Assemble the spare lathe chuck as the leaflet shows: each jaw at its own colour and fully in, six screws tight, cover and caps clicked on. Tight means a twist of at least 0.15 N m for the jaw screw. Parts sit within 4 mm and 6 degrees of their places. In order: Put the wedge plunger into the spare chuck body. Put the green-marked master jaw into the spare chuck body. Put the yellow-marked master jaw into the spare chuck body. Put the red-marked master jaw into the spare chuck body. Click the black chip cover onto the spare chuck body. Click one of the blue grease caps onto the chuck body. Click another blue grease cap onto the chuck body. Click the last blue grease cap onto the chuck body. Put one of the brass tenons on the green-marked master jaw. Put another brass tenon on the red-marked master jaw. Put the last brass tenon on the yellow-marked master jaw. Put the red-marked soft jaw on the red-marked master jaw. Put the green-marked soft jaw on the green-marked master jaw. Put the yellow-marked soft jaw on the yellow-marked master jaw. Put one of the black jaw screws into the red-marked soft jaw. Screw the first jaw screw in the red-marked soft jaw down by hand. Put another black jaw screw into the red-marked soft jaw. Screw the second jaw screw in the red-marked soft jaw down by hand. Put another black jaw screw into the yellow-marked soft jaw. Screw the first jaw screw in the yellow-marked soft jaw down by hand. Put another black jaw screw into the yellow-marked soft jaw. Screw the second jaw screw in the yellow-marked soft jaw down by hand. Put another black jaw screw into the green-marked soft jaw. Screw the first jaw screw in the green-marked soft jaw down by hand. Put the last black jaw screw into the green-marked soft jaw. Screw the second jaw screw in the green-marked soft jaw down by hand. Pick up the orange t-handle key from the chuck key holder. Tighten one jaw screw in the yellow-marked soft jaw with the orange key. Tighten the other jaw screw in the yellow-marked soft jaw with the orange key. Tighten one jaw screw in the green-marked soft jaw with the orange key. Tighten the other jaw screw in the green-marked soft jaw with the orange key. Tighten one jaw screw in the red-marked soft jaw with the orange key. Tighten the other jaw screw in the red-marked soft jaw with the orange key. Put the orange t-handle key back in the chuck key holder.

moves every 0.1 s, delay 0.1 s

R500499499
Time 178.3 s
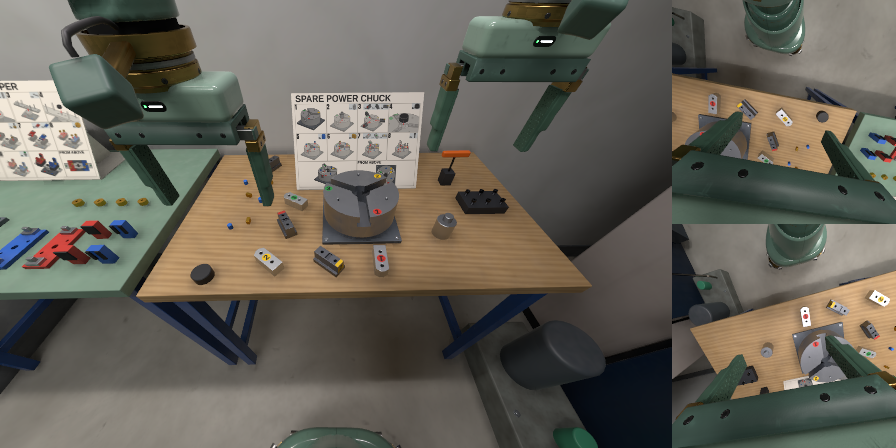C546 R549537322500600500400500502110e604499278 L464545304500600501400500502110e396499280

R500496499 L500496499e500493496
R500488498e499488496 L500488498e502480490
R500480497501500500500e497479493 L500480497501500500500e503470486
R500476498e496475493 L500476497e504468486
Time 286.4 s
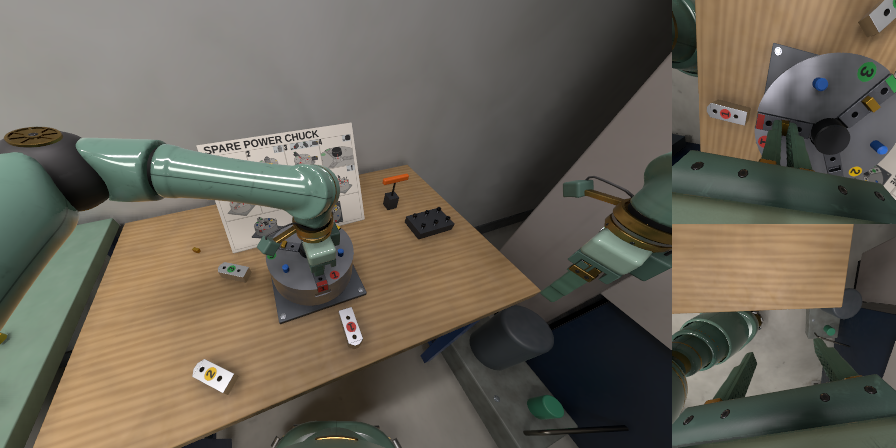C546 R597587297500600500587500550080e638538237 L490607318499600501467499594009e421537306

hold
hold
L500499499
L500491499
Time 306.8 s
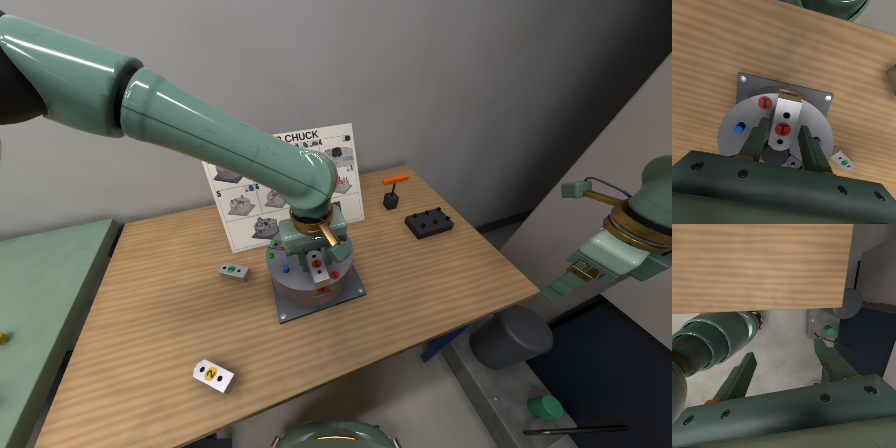C546 R597588297500600500587500550080e638538237 L490599317499600502405500467042e430509301

L466491508499483500500
L458508509499479500500e465509495
L454518510499477500500e459519496
L453521511500476500500e458523494
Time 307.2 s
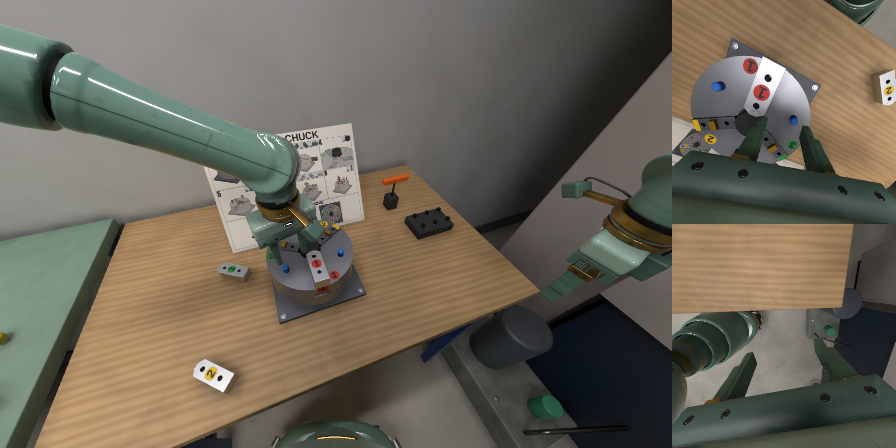C546 R597588298500600500587500550080e638538237 L474598321499600501418500443046e418506298

L454520511500477500500e460526492
L454519510500477500500e462525489
L454519510500477500500e464525487
L453520511500477500500e470522486
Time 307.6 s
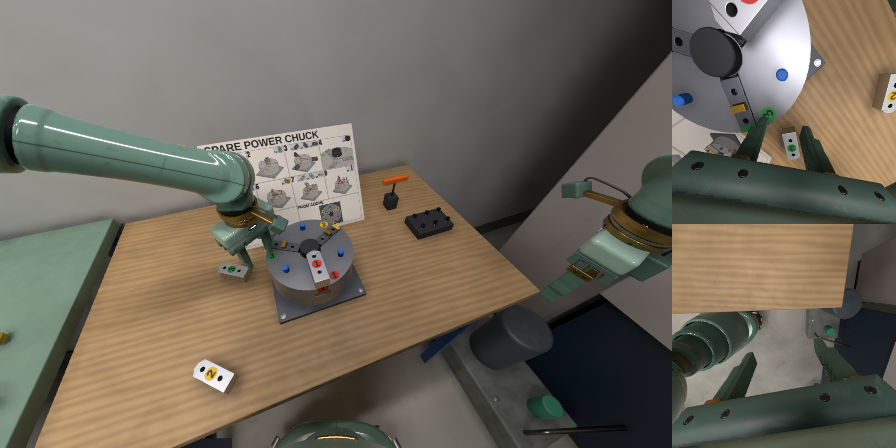C546 R597588298500600500587500550080e638538237 L454607326500600500443500418046e401517294

L455522511500477501500e475522487
L459524510500479501500e477525487
L469526507500484500500e485524492
L482527503501491500500
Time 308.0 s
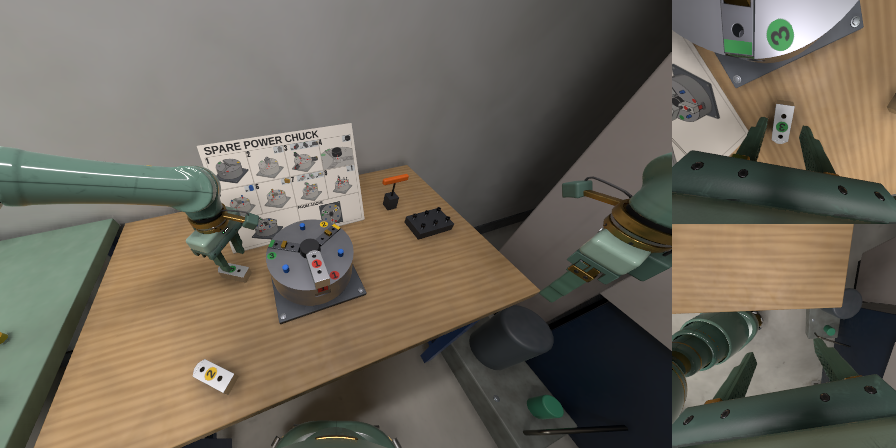C546 R597588297500600500587500550080e638538237 L435617330500600499472499404046e388528288

L494519501501497501500
L499507500
hold
hold
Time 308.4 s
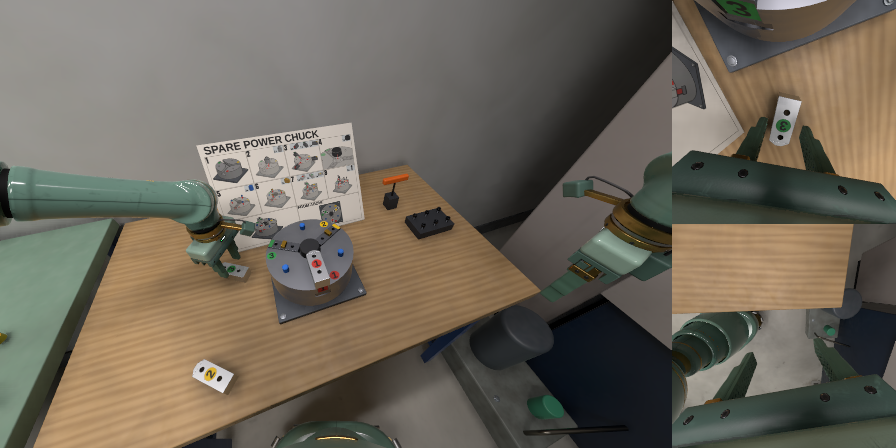C546 R597587297500600500587500550080e638538237 L432624331499600500477500403046e387532288

hold
hold
L501499501
hold
hold
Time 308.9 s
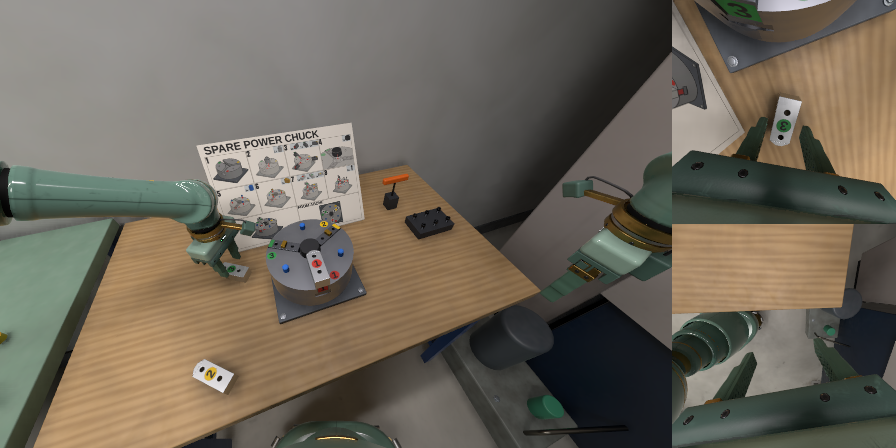C546 R597587297500600500587500550080e638538237 L432623331499600500477500403046e387532288

L498507499500500499500
L498515499500499499500
L498518500
L499515500
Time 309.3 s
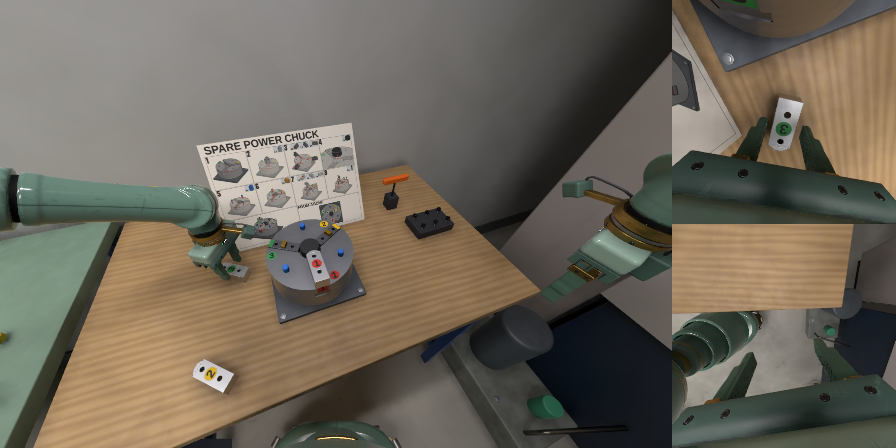C546 R597587297500600500587500550080e638538237 L432628331500600500478500403046e387534288

L500509499
hold
hold
L500499500500500500474
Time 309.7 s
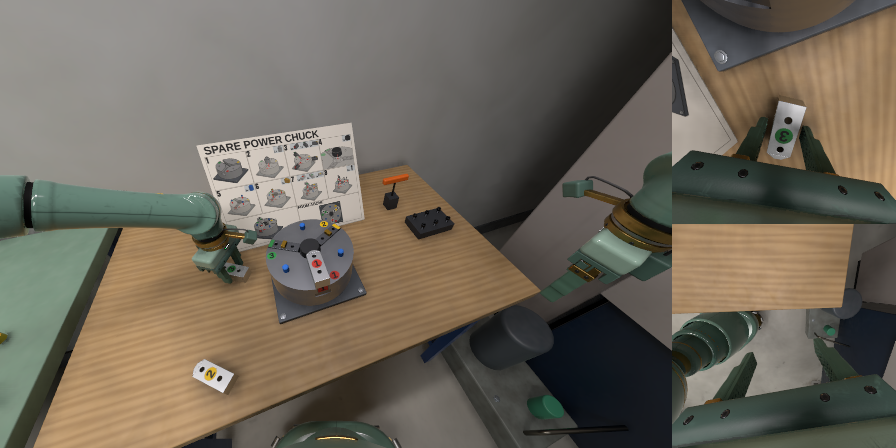C546 R597587297500600500587500550080e638538237 L432631331500600500478500403046e388537289

hold
hold
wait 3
L501484499500503500500
L503468500500508500500
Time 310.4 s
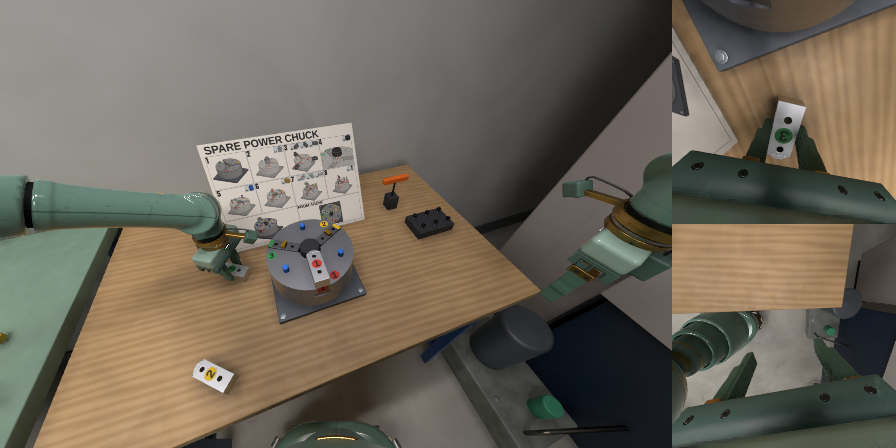C546 R597587297500600500587500550080e638538237 L432631331500600500478500403032e388537289

L508461501500520500500
L513464501500530500500
L514471502500535500500
L514478502500536500500
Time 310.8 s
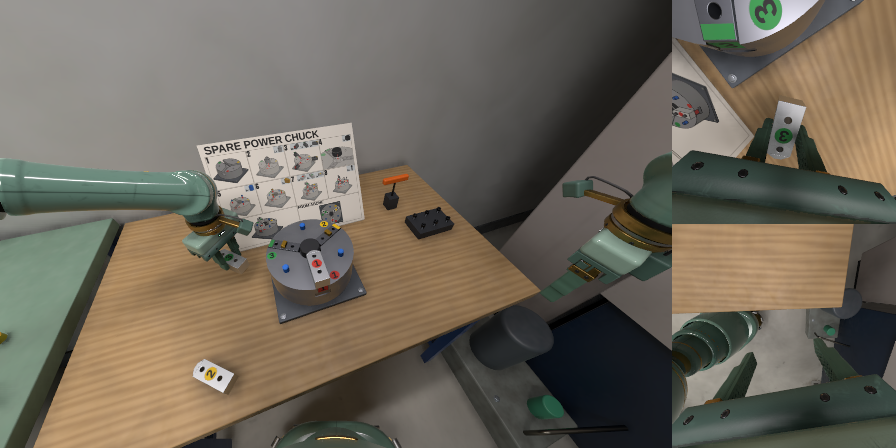C546 R597587297500600500587500550080e638538237 L435617331500600500452500412032e387531287

L515484502500536500500
L515487502500536500500
L515489502499536500500
L515490502500537500500
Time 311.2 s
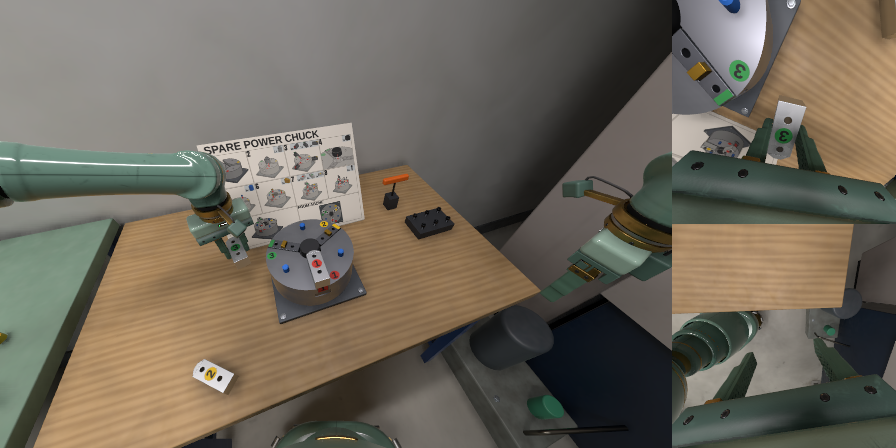C546 R597587297500600500587500550080e638538237 L441609332500600500413500450032e389529289

L515491502500536500500e508499506
L514491501500536500500e508499506
L514491501500536500500e508501506
L515492502500536499500e509503507
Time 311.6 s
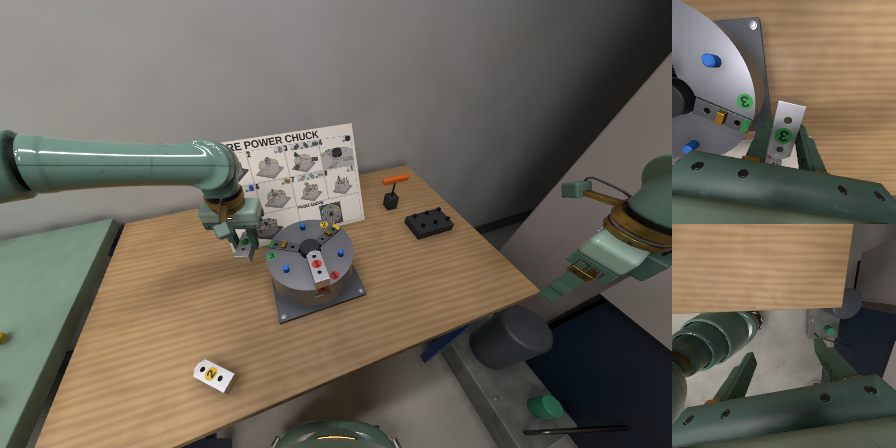C546 R597588297500600500587500550080e638538237 L448606334499600499400499504032e393530292

L515491502500536499500
L514492501500535500500
L515491502501536500500
L515491502501536500500
